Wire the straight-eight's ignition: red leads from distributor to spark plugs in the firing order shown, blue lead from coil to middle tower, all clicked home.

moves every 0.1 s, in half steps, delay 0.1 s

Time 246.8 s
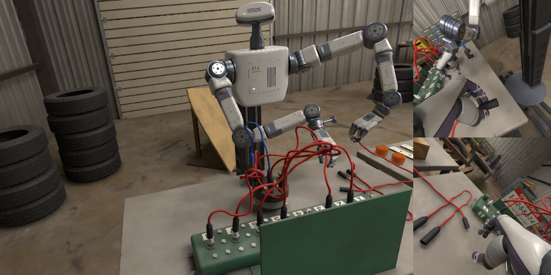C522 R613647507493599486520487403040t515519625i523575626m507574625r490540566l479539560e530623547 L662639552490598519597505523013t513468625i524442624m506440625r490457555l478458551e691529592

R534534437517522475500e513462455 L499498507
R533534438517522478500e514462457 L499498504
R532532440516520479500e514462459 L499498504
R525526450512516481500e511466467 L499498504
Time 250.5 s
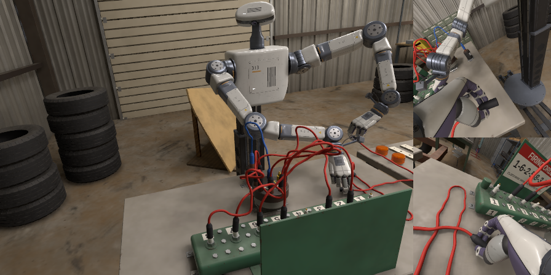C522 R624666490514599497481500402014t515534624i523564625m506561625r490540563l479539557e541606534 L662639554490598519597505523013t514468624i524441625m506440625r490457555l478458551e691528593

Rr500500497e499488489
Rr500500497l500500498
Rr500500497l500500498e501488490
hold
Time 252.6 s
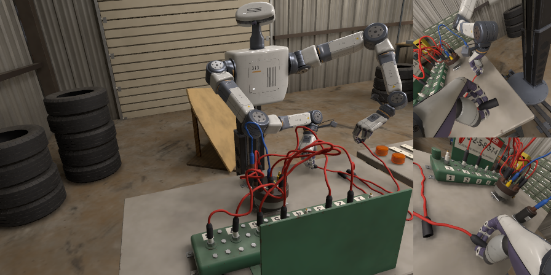C522 R605661537511599490436500423014t515533624i524564625m506561625r490543556l478542551e541602531 L664639546490598519597505523013t513468624i524441625m507440625r490457555l478458551e690530588

R487526533502510501500e509508514 L502500491
R493516517e503506508
R496506507502502501500
hold
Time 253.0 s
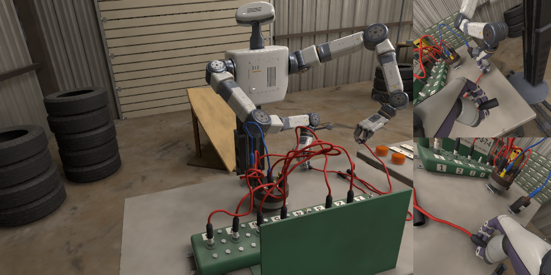C522 R603665543510599490431500427014t515533624i524564625m506561625r490543556l478542551e543603533 L664639544490598519597505523013t513468624i524441625m507440625r490457555l478458551e690530586

R500500500
Rt501514496
R500498500t501506498i499497499m500497499
R500496500t500499500i500501500m500501500 Li499507498
R500490500t500498500i500503500m500503500e505486491
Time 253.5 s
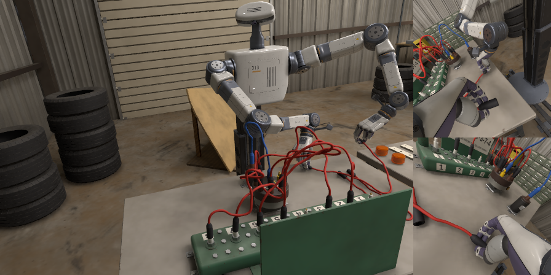C522 R603665543510599490431500428015t515532624i523564625m506561625r490543556l478542551e543603533 L664639544490598519597505523013t513468624i524441625m507440625r490457555l478458551e690530586

R500482500t500496500i500504500m500505500e509474484
R501466498t500492500i500507500m500508500r500499502l500499501e514460478
R500454500t500492500r500498506l501498505e517448475
R500452500t500495500i500502500r500499504l500498504e516448476
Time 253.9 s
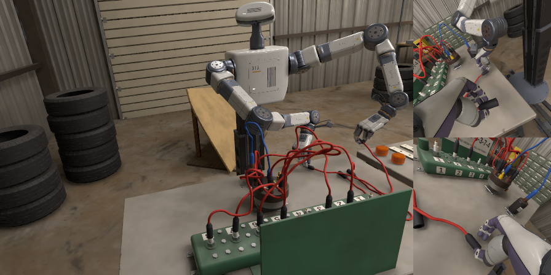C522 R603661543510599490431500428028t515526624i524570625m506568625r490542557l478541551e545599531 L664639544490598519597505523013t513468624i524441625m507440625r490457555l478458551e690530586

R499462502i500499500r500497504l501499506e513456482
R500476500r500498504e506474490
Rl501500504e504488495
Rl500500502
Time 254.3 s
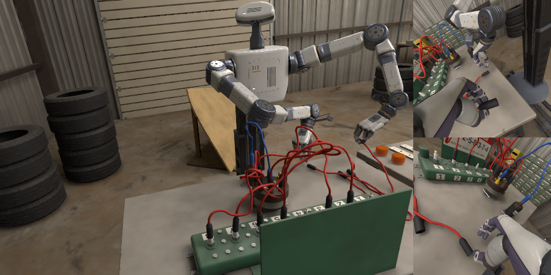C522 R603654543510599490431500428032t515523624i524570625m506570625r490539563l479539558e547591527 L664639544490598519597505523013t513468624i524441625m507440625r490457555l478458551e690530586

Rr500500502
Rr500501501
R500500500500494500500r500501501
R500500500497472503500r500501501e490504496
R500500500493448505500e478510491
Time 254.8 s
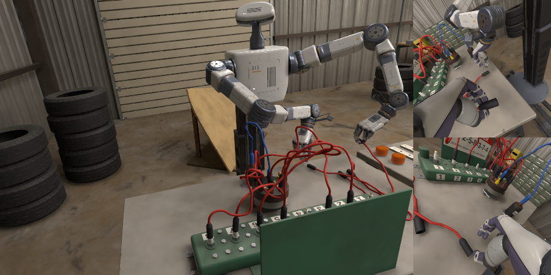C522 R603654543510599491432500427032t515523624i524570625m506570625r490540565l478539559e547590527 L664639544490598519597505523013t513468624i524441625m507440625r490457555l478458551e690530586

R500500500492422506500e462516485
R500500500491404508500e446516476
R498500499488392511500
R500500500488386511500
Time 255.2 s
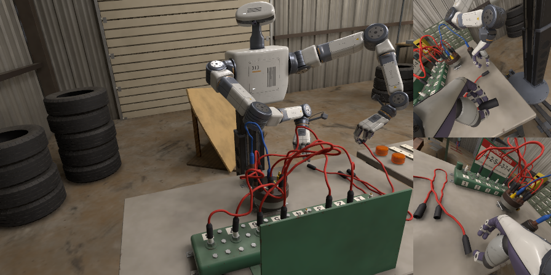C522 R603654543510599491470494405032t515523624i524570625m506570625r490540566l478539559e541592524 L664639544490598519597505523013t513468624i524441625m507440625r490457555l478458551e690530586

R500500500488384511500e464412444
R500500500488386511500e464400447
R498500499488384511500
R498500499488386511500e464396463
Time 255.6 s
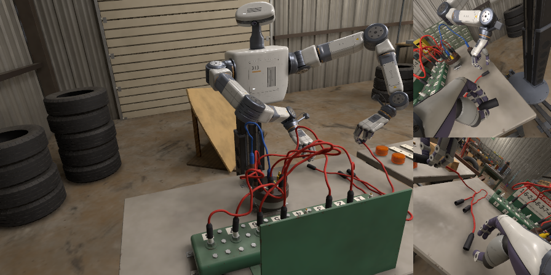C522 R603654543510599490544487411032t515523624i524570625m506570625r490540566l478539559e533579515 L664639544490598519597505523013t513468624i524441625m507440625r490457555l478458551e690530586

R499500502491390511500
R500498500491398511500e479402481
R500498500492410509500
R501500496495426506500e497434497
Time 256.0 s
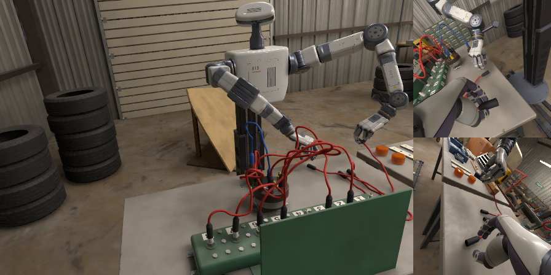C522 R603654543510599490595488472032t515523624i524570625m506570625r490540566l478539559e527557509 L664639544490598519597505523013t513468624i524441625m507440625r490457555l478458551e690530587

R504502493502452504500
R509502487507472504500
R519502479516478506500
R524500470520474507500
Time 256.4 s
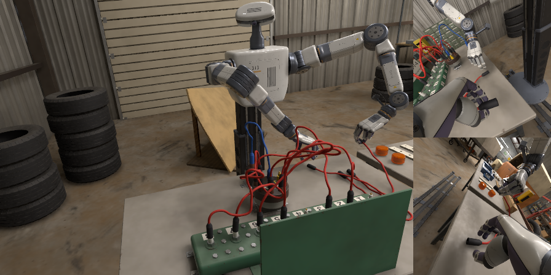C522 R603655542509599494600491503032t515523624i524570625m506570625r490540566l478539559e527550509 L664639544490598519597505523013t513468624i524441625m507440625r490457555l478458551e690530586

R526500464525470508500
R528502466525468508500
R528502466525468508500
R524502470522470509500e529512510
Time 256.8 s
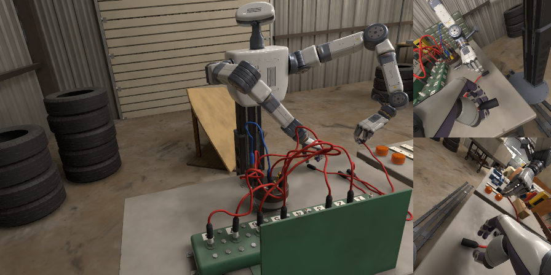C522 R607655537505600508598494519032t515523624i524570625m506570625r490540566l478539559e530548510 L664639544490598519597505523013t513468624i524441625m507440625r490457555l478458551e690530586

R517502478517478507500e519520506
R510502485512484505500e509522502
hold
hold
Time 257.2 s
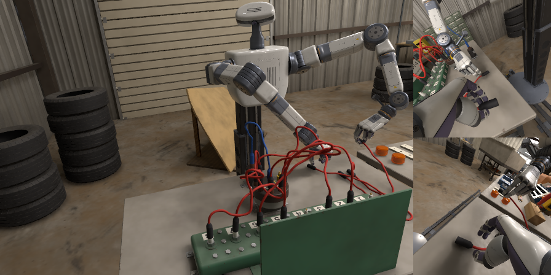C522 R611655532498598520594495533032t515523624i524570625m506570625r490540566l478539559e534551511 L664639544490598519597505523013t513468624i524441625m507440625r490457555l478458551e690530586

hold
R496504510496498499500
R494512519494496498500
R490524529490494496500e493518496
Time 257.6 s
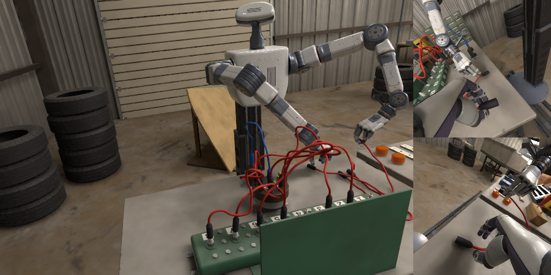C522 R611655533498598521594495535032t515523624i524570625m506570625r490540566l478539559e534551511 L664639544490598519597505523013t513468624i524441625m507440625r490457555l478458551e690530586

R489532533488494495500
R492534527491496495500
R495532514494498498500
R499528504
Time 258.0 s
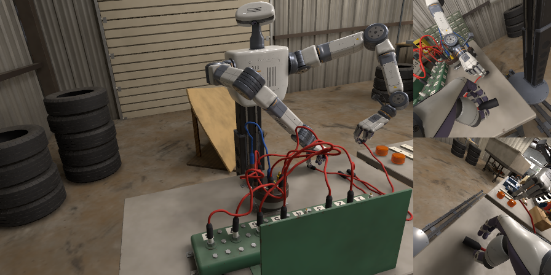C522 R609661538500599514592495539032t515523624i524570625m506570625r490540566l478539559e533555511 L664639544490598519597505523013t513468624i524441625m507440625r490457555l478458551e690530586

R500524500e497526500
hold
R500506500
R500500500 Lt504481494m499509496
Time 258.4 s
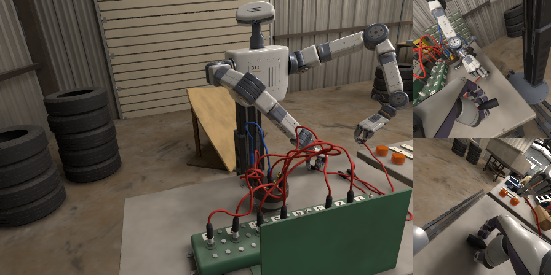C522 R609665538500599513592495539032t515523624i524570625m506570625r490540566l478539559e533560511 L664639544490598519597505523013t513468624i524441625m507440625r490457555l478458551e690530586

hold
hold
Rt500505500i500495500m500496500
hold
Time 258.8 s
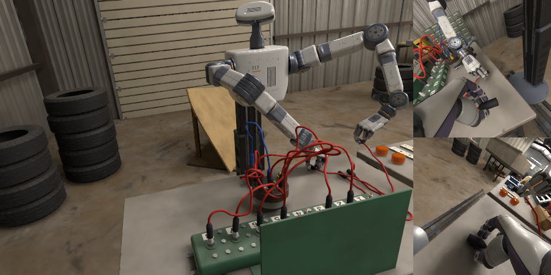C522 R609665538500599513592495539032t515523624i524570625m506570625r490540566l478539559e533560511 L664639544490598519597505523013t514468624i524440625m506440625r490457555l478458551e690530586

Ri500495500m500496500
Rt500504500i500495500m500496500
Rt500504500i500495500m500496500
Rt500504500i500495500m500496500
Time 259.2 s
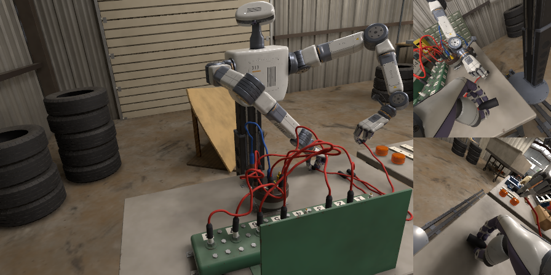C522 R609665538500599513592495539022t515528624i524564625m506566625r490540566l478539559e533560511 L664639544490598519597505523013t514468624i524440625m506440625r490457555l478458551e690530586

Rt500504500i500495500m500496500
Rt500499500i500500499m500496500
Ri500500499m500495500
Rt500505499i499496499m500499500
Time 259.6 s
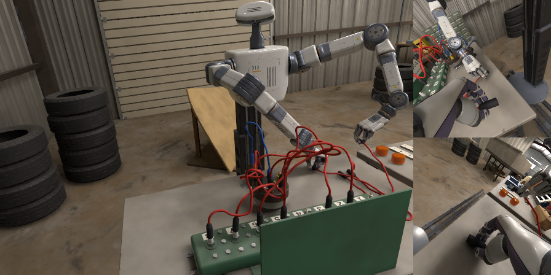C522 R609665538500599513592495539016t515530625i524561626m506561625r490540566l478539559e533560511 L664639544490598519597505523013t514468624i524440625m506440625r490457555l478458551e690530586

Rt501514497i499493499m500498499r500500498l500500499
Rt501520494i499491498m499496497r500500497l501500497
Rt502519494i499490497m499493496
Ri498489496m499492496r500500497
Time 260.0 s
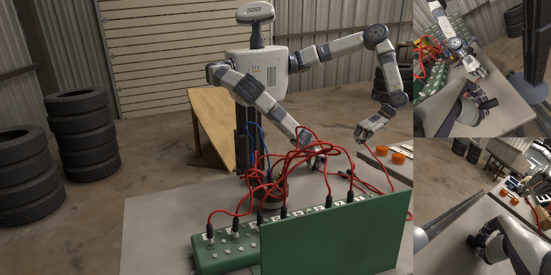C522 R609665538500599513592495539014t515532624i524560626m506561625r490540564l479539558e533560511 L664639544490598519597505523013t514468624i524440625m506440625r490457555l478458551e690530586

Rr500500497l500500498
Rl500500498
Rr500500497l500501498e491506498
hold
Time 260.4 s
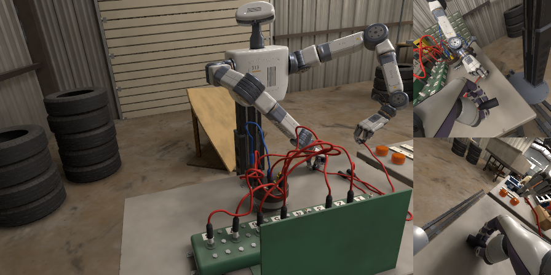C522 R609665538500599513592495539013t515532624i524560626m506560625r490540561l479540555e533560511 L664639544490598519597505523013t514468624i524440625m506440625r490457555l478458551e690530586

Rr500501497l500501498
hold
hold
R497486503494502500500t503524491i498486495m500490496r499501498l500501498 L500496500496500499500
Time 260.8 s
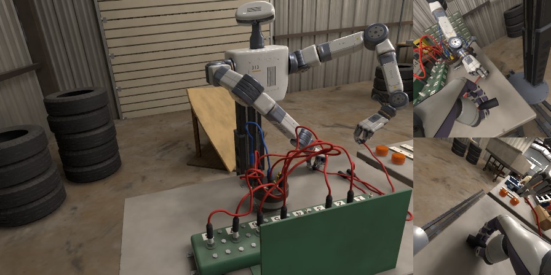C522 R609665538500599513592495539013t515532624i524560626m506560625r491541558l479541553e532561511 L664639544490598519597505523013t514468624i524440625m506440625r490457555l478458551e690530586

R492468509487506499500t503525490i497485494m500489495 L500494500490500499500
R485442517477510499500t503526490 L502490501481500497500
R480426520469514499500i497485494r500502499 L503488503474500496500t502482494
R471424512462516501500 L505484504469500496500
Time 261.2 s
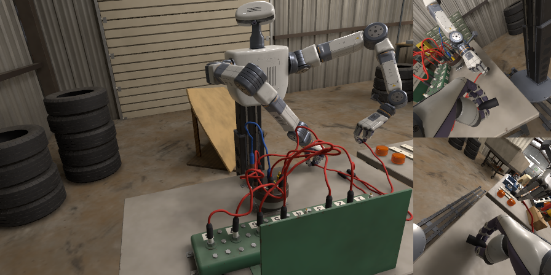C522 R607658540501600503594498535013t514532624i523560625m506560625r490542556l478542551e535551512 L664638544491599511597506523013t514468624i524440625m506440625r490457555l478458551e691529590

R465434501460518502500e558368567 L505482504466500496500
R461448490460520502500e544400562 L506482502464500495500
R461456481460520502500e530426553 L503484500464500495500
R459458477459518501500e524442545 L503484500464500495500
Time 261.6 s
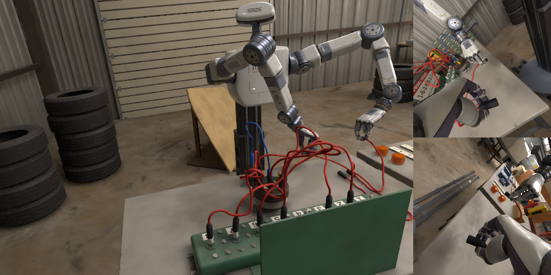C522 R601646539498598478597507522013t514532624i524559625m506561625r490543556l478542551e545526522 L666634544494599489597509521013t513468624i524441625m506440625r490457555l478458551e694530604

R460460478459518501500t505525490e515456534 L503484500464500495500
R459460480459518501500e510470525 L504484501464500495500
R461460481459518501500e504482514 L503486503464500495500
R462460480459518501500e500494503 L503486503464500495500
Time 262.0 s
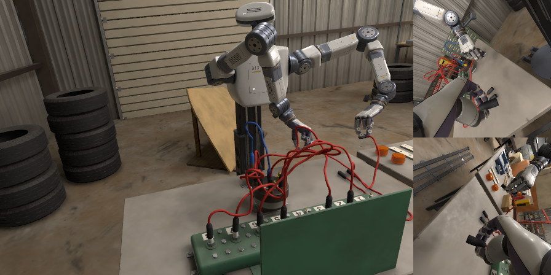C522 R593638534493588454599512508013t514532624i524559625m506561625r490543556l478542551e549517529 L666631543496594466598511518013t513468624i524441625m506440625r490457555l478458551e697534620

R462462477459518501500e497506492 L503486500464500495500
R460462476459518501500e496516486 L503486497463500494500
R460462476460520500500t506525491i497485495e494526479 L501486498463500494500
R459462474459520501500e494534476 L501486498464500495500
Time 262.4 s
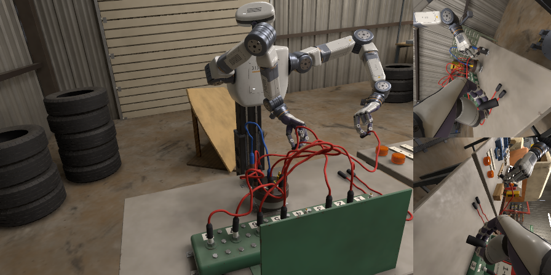C522 R584629529484571432599513490013t514532624i524559625m506561625r490543556l478542551e547518527 L667628542499581442598512515013t513468624i524441625m506440625r490457555l478458551e696538632

R456464469459520501500e490542469 L498488499464500495500
R451470459460518502500e484548467 L495490496464500495500
R450474451462518501500e473552461 L492490493464500495500
R448480447466516499500e462554458 L487490491464502495500
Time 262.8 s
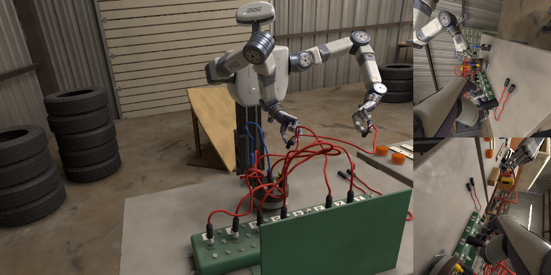C522 R574622521474552418596510475013t514532624i524559626m506560625r490543556l478542551e544527521 L666625540500566424598513512013t513468624i524441625m506439625r490457555l478458551e695540638

R451488446470514500500e450552454 L481492488463500494500
R454494446477510501500e439548457 L474494485464500495500
R460498446483508501500e431544460 L463496481466500494500
R460500446484506500500e425540464 L455500476470502495500t504482494i499508497
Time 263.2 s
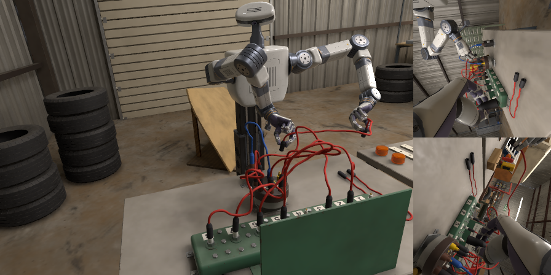C522 R566620512467539414594507468013t514532624i524559626m506560625r490543556l478542551e536534515 L662623538502549413599513509013t513468624i524441625m506439625r490457555l478458551e696544639

R460502446484506500500t507526490i497484493e420544467 L449502473474500496500
R460504446484506500500e419542471 L444504472479500497500
R460502446486508501500e416540477 L442504473481500497500
R460500446486506501500e415540484 L442504473481500497500t505479493i498508497m499510495
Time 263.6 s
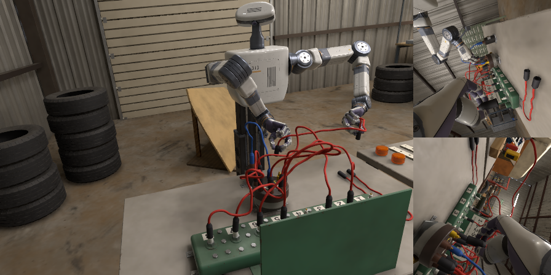C522 R558620502464530412593504463013t515532624i525559625m506560625r490543556l478542551e521542508 L652623533502533406599512507012t513468624i525441625m506439625r490457555l478458551e697552636

R460502449486506501500e417540488 L443504474483500498500t505477492i498509497m499512495
R465502455487506499500e427532492 L453504477484500500500t506474490i497511496m500513494
R474502463490504499500e442526497 L466504484487500499500m500512495
R484500478493502499500e464514498 L481502491
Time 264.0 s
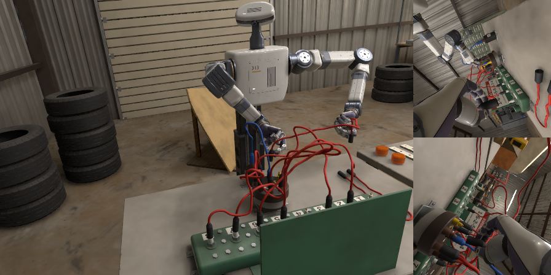C522 R550620493460523411591501459013t515532624i525559625m506560625r490543556l478542551e505549506 L642623528502523403599512505012t513467624i524441625m506440625r490457555l478458551e698561631

Re484508500 Lt505475491m499513494
R500500500
hold
hold
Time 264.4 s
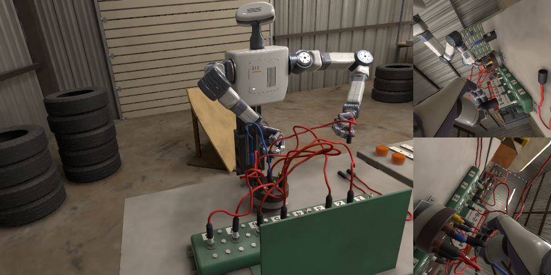C522 R549620491459520411591500458013t515532624i525559625m506560625r490543556l478542551e500551506 L641623527503521402599512505012t513467624i524441625m506440625r490457555l478458551e698563630

hold
hold
R500502497497502497500e496510499
R498508493492504493500e490530499
R495520490489508488500t508526490i496484493e483556501
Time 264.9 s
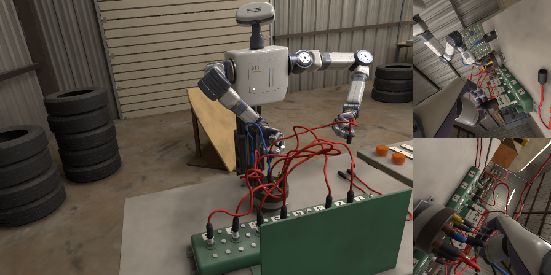C522 R549620491459520411591499458013t515532624i525559625m506560625r490543556l478542551e501551506 L641623527503521402599512505012t513467624i524441625m506440625r490457555l478458551e698563630

R494532489488510487500e482570503
R497534492e485564505
R498532496e489548506
R500524500e488532505
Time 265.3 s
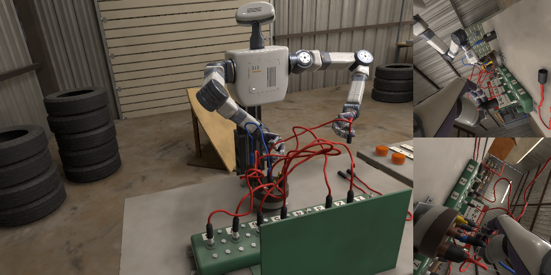C522 R548625489456517412588490454013t516532625i525559625m506560624r490543556l478542551e498563507 L641623527503521402599512505012t513467624i524441625m506440625r490457555l478458551e698563630

R500520500t506526490i496483493m499491496e485528505
R500516500e486528507
R498512499e488520505
Re492512503
